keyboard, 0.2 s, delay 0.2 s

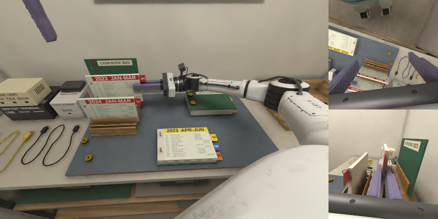R -123 311 479, -100 1 -5, -5 0 100, 9. L -203 36 145, 0 100 0, -87 0 -50, 128. Base. Head -30 43. Camera 493, 0 69 73, 100 0 0

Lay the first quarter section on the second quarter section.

R> d45 r4 w2 x9
